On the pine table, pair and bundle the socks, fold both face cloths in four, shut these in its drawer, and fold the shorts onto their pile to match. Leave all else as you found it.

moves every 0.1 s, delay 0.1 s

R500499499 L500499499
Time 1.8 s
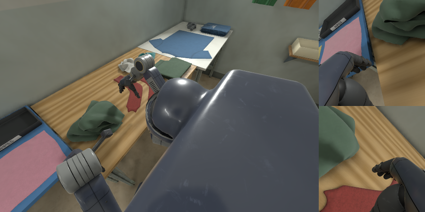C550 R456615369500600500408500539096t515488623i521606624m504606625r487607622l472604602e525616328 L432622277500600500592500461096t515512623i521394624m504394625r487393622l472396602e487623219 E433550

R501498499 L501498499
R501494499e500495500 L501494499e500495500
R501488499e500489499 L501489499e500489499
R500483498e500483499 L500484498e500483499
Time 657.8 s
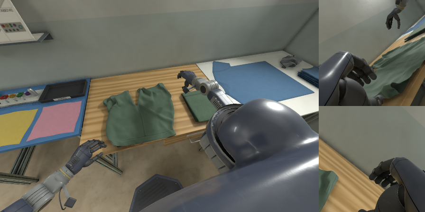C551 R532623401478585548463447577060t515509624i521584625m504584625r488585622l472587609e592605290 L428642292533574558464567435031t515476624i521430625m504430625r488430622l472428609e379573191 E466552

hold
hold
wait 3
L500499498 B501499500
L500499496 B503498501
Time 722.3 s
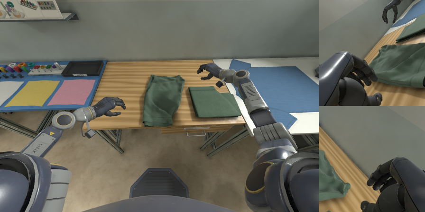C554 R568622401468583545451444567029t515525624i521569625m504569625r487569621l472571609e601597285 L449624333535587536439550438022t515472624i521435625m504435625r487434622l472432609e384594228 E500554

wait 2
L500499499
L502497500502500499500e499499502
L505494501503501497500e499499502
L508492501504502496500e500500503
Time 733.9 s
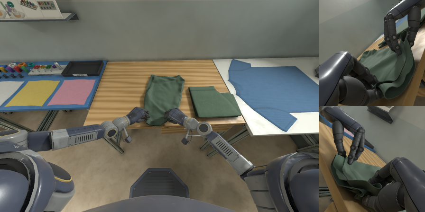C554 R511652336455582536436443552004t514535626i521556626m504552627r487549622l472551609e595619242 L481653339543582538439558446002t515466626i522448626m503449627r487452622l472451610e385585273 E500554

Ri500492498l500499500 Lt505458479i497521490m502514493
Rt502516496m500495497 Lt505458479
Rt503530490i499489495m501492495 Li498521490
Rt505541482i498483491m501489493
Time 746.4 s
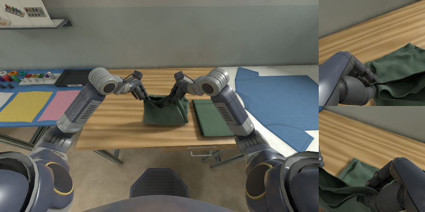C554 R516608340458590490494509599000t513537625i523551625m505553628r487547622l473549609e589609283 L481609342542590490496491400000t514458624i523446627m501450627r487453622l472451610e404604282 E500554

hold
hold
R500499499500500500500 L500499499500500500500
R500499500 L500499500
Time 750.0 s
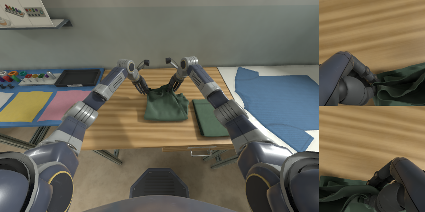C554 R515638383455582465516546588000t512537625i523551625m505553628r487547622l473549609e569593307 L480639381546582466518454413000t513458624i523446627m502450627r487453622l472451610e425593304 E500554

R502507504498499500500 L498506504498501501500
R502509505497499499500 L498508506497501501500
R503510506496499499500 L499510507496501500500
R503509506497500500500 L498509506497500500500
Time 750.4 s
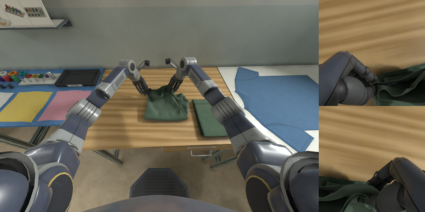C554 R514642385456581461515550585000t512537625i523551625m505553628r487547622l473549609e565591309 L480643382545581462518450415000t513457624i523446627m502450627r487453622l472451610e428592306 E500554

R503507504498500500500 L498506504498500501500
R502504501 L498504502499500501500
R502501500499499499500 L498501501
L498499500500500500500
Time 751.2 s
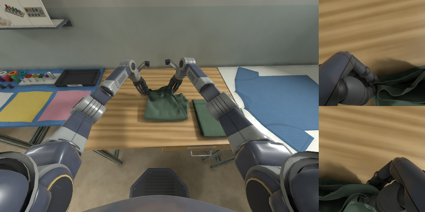C554 R514645387456579458515553583000t512537625i523551625m505553628r487547622l473549609e560588311 L480646384546579459518447417000t513457624i523446627m502450627r487453622l472451610e432589308 E500554

hold
Rt507538481i497482491m500484491 Lt506467482m503513492
Rt506526489i498491496m500492494r500506500l499506501 Lt505479489i497513494m502505495r500495500l499495500
Rt503504497i499508500m498506497r499517502l498515501 Lt502500498i498497499m501492498r500490500l499487500
Rt503489500i500512500m497514498r500517500l499519500 Lt501515501i497494498m499491497r500482500l500482500
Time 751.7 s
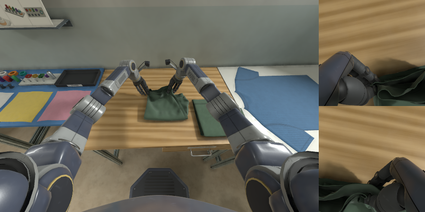C554 R515645387456579458515553583001t512537625i521551625m507554628r487548622l472550610e560588311 L480646384546579459518447417000t514457624i524445627m505448628r487452622l472450610e432590308 E500554

Rt502486500i499515500m499514498r501511499l501513499 Lt501518501i498489498m501486498l501486500
Rt501485500i499513499m499511499r501507498l501506499 Lt500517501i499489498
Rt500494500i500507500m500504500r500505499l501504499 Lt500506500i500494500m500494500l501497500
Rt500499500i500501500m500499500r500504500 Lr500499500
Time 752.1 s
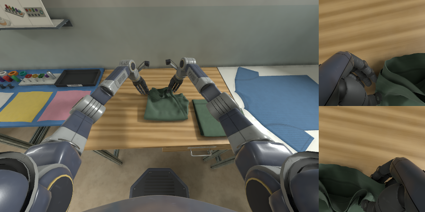C554 R515645387456579458515553583028t515525624i521568625m504569625r488565622l472568609e560588311 L479646384546579459518447417024t515473624i521434625m504434625r487434622l472432610e432589308 E500554

Rt500502500m500499500 L501499499t500498501i500501501m500501501
Rm500499500 Lt500498500i500501500
Ri500499500 Lt500499500i500501500
hold
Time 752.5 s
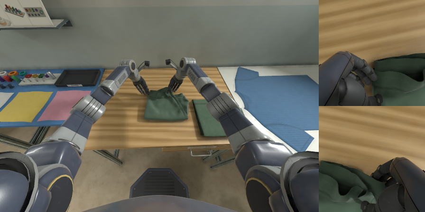C554 R515645387456579458515553584029t515525624i521569625m504569625r488569622l472571609e560588311 L479646384546579459518447417025t515473625i521433625m504433626r487434622l473431610e432589309 E500554

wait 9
L501499499
hold
hold
hold
R500499500501499500500 L500499500502501501500
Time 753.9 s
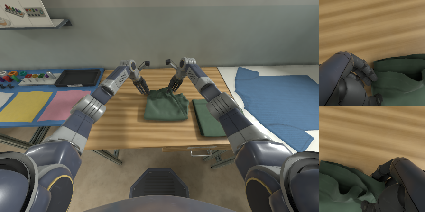C554 R515645387456579458515553584028t515525624i521569625m504569625r488569622l472571609e560588311 L480646385546579459518447417024t515473624i521434625m504434626r487434622l473431610e433589309 E500554

R500500503503498499500 L499499503503502501500
R500501507506497499500 L499500507505503501500
R501503510508496498500 L500501510508504502500
R501503511508496498500 L500501512509505502500
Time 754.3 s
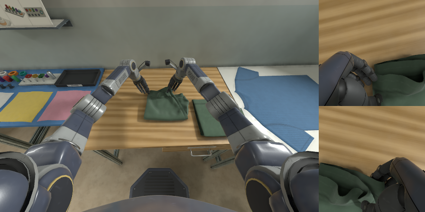C554 R515645389458582460513549586028t515525624i521569625m504569625r488569622l472571609e560587312 L479646387543581461516451414024t515473624i521434625m504434626r487434622l473431610e433589309 E500554

R501501512509496498500 L500500512509505502500
R501500513510495498500 L499499512509504502500
R500499513510495499500 L499499513509504501500
R500498514509496500500 L499498514510504501500
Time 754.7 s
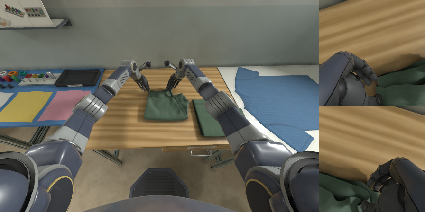C555 R516647396463588469508536593028t515525624i521568625m504569625r488569622l472571609e558587312 L479647393538587470511463408024t515473624i521434625m504434626r487434622l473431610e434588309 E500554

R501498514509497500500 L499498514510504501500
R501498513510497499500 L499499513510504501500
R501499511510496499500 L499499511510503500500e500499501
R501498508510496500500 L499498509509504500500
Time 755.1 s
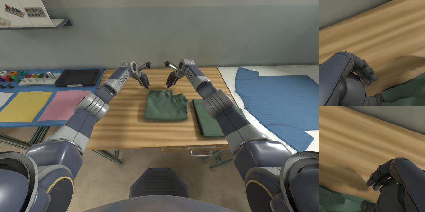C555 R516646403465591479502523597028t515525624i521568625m504569625r488569622l472571609e556586313 L478647401535592481505478403024t515473624i521434625m504434626r487434622l473431610e436588310 E500554

R501497505509496500500 L499496508509504501500
R501493504509495499500 L500492507509504501500
R502488503509495499500 L499489506509505501500
R502485501508496499500e513502498 L498486504508505501500
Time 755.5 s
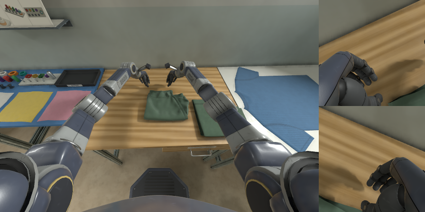C555 R516645408467594491494507600028t515525624i521568625m504569625r488569622l472571609e559589311 L478645406533594492497493400024t515473624i521434625m504434626r487434622l473431610e433589309 E500554

R501484500507496499500 L499484503507504501500
R501487499505497500500 L499486502506503501500
R501491498504498500500 L499490500504502501500
R501495498 L499495499502501500500
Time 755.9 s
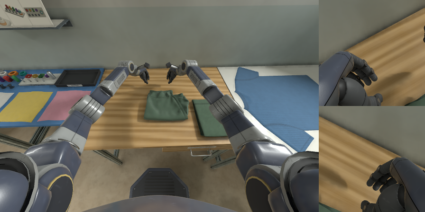C554 R517639409469595499489498599028t515525624i521568625m504569625r488569622l472571609e565590309 L477639408531595500492503400024t515473624i521434625m504434626r487434622l473431610e431589308 E500554

hold
hold
R501495494502499499500t500495500i500504500m500504500r500504500l500505500 L501496494501500501500t500504500i500496500m500496500r500495500l500496500
R503491488504498499500t500487500i500513500m500513500r500512500l501510500 L501491488503501501500t500512500i500488500m500487500r500487500l500488500
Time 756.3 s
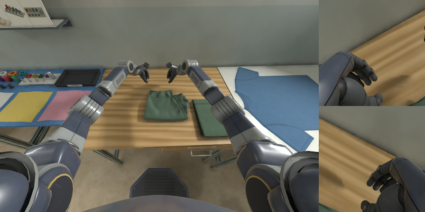C555 R517638409469595500488496599028t515525624i521569625m504569625r488569622l472571609e566591308 L477638408531595501491504400025t515473624i521434625m504434626r487433622l473431610e429590307 E500554

R506486480506498498500t500479500i500520500m500516500r500516501l500519500 L501486480506502502500t500520500i500480500m500482500r500480500l500480499
R507482474508498497500t500482500i500518500m500517500r500515501l500517499 L502483473509502503500t500521500i500480500m500480500r501483500l500483499
R508481471509498497500m500512500r500512500 L503481470510503503500t500514500r500487499
R508483470510497498500r500507499l500503499 L504482469509503503500i500494500l500497499e480513481
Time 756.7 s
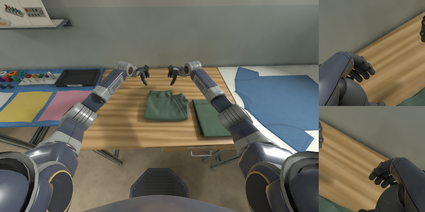C554 R520632400472596510485486598068t515505624i521589626m504587626r487587623l472592608e577600300 L477632399527596511488515402067t515494625i521412626m504413626r488413622l472410609e419597299 E500554

R508486469510497498500 L504486469509503503500l500497499e483513480
R508490468509497497500 L504490469510503503500r500499500e487517478
R508494468509497497500 L505495469509503503500
R508499468508498497500 L505498468508502502500
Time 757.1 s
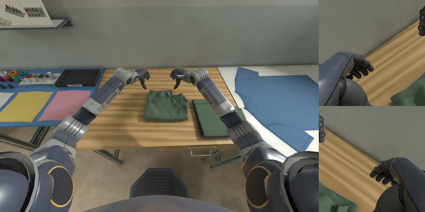C554 R523626389475594522481473594074t515502624i521591626m504592626r487592622l472593608e583607290 L479626388524594523484527405074t515498625i521409626m504409626r487408621l473408608e413602291 E500554

R508500467507499498500e506519466 L505499467507501501500
R509501466506499499500 L506501466507501501500
R510502466506499499500 L506502466507501502500
R509503465507499499500 L507502466506501502500
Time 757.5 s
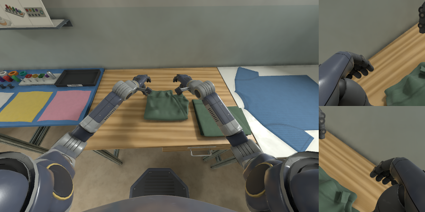C554 R527626375477592533479462590074t515502624i521591626m504592626r487592622l472593608e586617273 L481626375522591534481538410074t515498625i521409626m504409626r487408621l472407608e413613278 E500554

R509503465507499499500 L507502466506501501500e508519466
R508503467506499498500 L506502467506501501500e510517464
R505502475504499498500 L505501475505501501500e511513471
R503503483502499499500 L503501484503500501500e509509480
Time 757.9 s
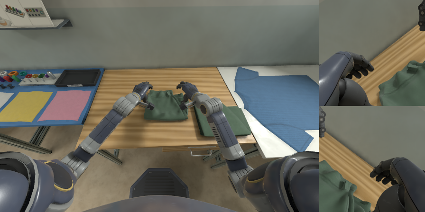C554 R532627361478588543477453585074t515502624i521591626m504592626r487592622l472593608e578627252 L484627360521588543479547414074t515498625i521409626m504409626r487408621l472407608e417623262 E500554

R503504486501499500500 L502502488502500501500e507506484
R503503487502499500500 L502502488502501501500
R502501487503500499500 L502501486502501500500
R502499485503500499500 L501501484503500500500e503504481
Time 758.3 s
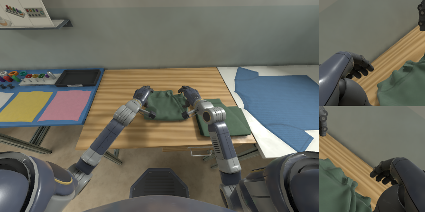C554 R533628354479586547476449583074t515502624i521591626m504592626r487592622l472593608e566630239 L485628354520586547478551417074t515498625i521409626m504409626r487408621l472407608e422627251 E500554

R502500482504500499500 L501501482504500501500e494500483
R502503480504500499500e546484480 L502502481504500501500e488496485
R502506479504500500500e553477483 L502504480504500501500e484494485
R501508479504500500500e554472486 L501507479505500500500e480491486
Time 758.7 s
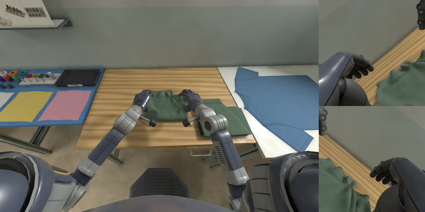C554 R534628348480583552475445580074t515502624i521591626m504592626r487592622l472593608e577626233 L486628347519583552478555420074t515498625i521409626m504409626r487408621l472407608e419626245 E500554

R500509478505500501500e548470489 L500510479505500500500e478489487
R499510480505500501500e537472492 L500511480505500499500e481489488
R499512483505500501500e527478495 L500512482504500499500e485491490
R500513485504500501500e520482497 L499513484503500500500e487492492
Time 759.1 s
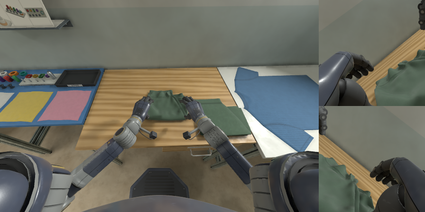C554 R534632338480579558476438575074t515502624i521591626m504592626r487592622l472593608e600612227 L486632338519578559478562425074t515498625i521409626m504409626r487408621l472407608e409621238 E500554

R500513486504500501500e516484499 L500513486504500500500e488492495
R500511488504500501500e513487500 L500512487503500500500e488492500
R499508490503500501500e510491501 L500510489502500500500e488493504
R499503494e506495501 Le493496504
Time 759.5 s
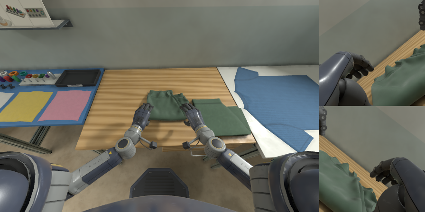C554 R534638333479575562476434571074t515502624i521591626m504592626r487592622l472593608e605607226 L486637333519575563478566428074t515498625i521409626m504409626r487408621l472407608e405618237 E500554

L500501498
L499500499501500500500
hold
L500499499500500500500
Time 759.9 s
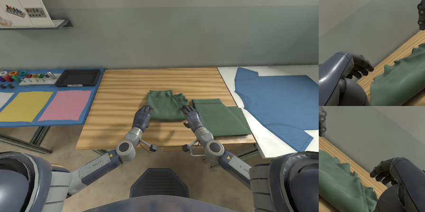C554 R534639332478574563477433571074t515502624i521591626m504592626r487592622l472593608e606606226 L486639332520574564478567429074t515498625i521409626m504409626r487408621l472407608e404617238 E500554

hold
hold
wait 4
R500500500
R499500501 L499500501 B499500500
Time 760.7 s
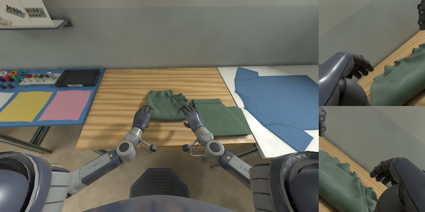C554 R534638332478574563477433571074t515502624i521591626m504592626r487592622l472593608e606606226 L486639332519574564478567429074t515498625i521409626m504409626r487408621l472407608e404617238 E500554

R498500502 L499500503 B497499500
R499499503 L499499504 B495498500
R499499505 L499499504 B493498501
R498499507 L498499506 B492497501
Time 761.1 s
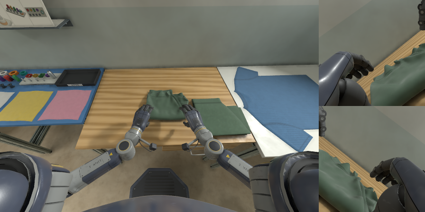C554 R534639333478575563477433571074t515502624i521591626m504592626r487592622l472593608e606607228 L486639333520574564478567429074t515498625i521409626m504409626r487408621l472407608e404617238 E500554

R497499508 L496499509 B490496500
R497499510 L497500511 B489496500
R497500511 L497500511500501500500 B488496501
R496500511 L496499511 B487496501
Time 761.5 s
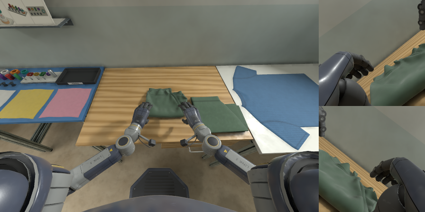C554 R532639339478575563477433571074t515502624i521591626m504592626r487592622l472593608e605609234 L484639339520574564478567429074t515498625i521409626m504409626r487408621l472407608e405618240 E500554

R495499512 L495499512 B486495501
R496499513 L496499513 B486495501
R496499513 L496499514 B485495501
R496499513 L496499514 B485495501
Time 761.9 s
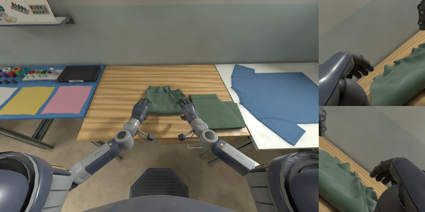C554 R530639345478575563477433571074t515502624i521591626m504592626r487592622l472593608e604611240 L482639345520575564477567429074t515498625i521409626m504409626r487408621l472407608e406619242 E500554

R496499512 L496500513 B486495501
R496499512 L496499512 B486495501
R496500512 L496499512 B487496501
R497499510 L497499511 B488496501
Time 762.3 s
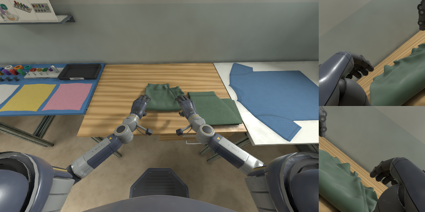C554 R529639350478575563477433571074t515502624i521591626m504592626r487592622l472593608e603612246 L481639350520575564477567429074t515498625i521409626m504409626r487408621l472407608e407620245 E500554

R497499510501501500500 L497500510 B489496500
R497499509 L497500508 B490497500
R498499506 L497499506 B492497501
R498500504 L497499505 B494498501
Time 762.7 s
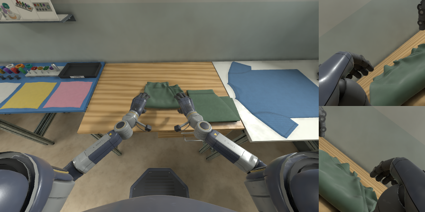C554 R527639355479574564477433571074t515502624i521591626m504592626r487592622l472593608e601613250 L480639355520574564477567429074t515498625i521409626m504409626r487408621l472407608e407620248 E500554

R499500504 L499500504500501500500 B495498500
hold
R499499500 L500499500
hold
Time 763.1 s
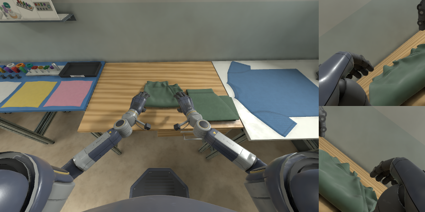C554 R527639356479574564477433570074t515502624i521591626m504592626r487592622l472593608e601614251 L479639356521575563477567429074t515498625i521409626m504409626r487408621l472407608e407619250 E500554

hold
hold
hold
R500500499 L500500499
R500502500 L499502500
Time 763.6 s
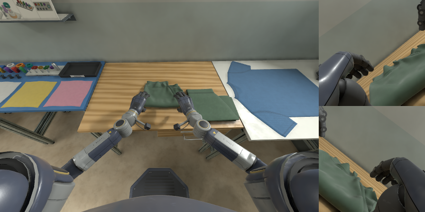C554 R527639356479574564477433570074t515502624i521591626m504592626r487592622l472593608e601614251 L479639356521575563477567429074t515498625i521409626m504409626r487408621l472407608e407619249 E500554

R500505501 L498506501
R500509503 L497510503
R500512504 L497512505
R500513505 L497512506
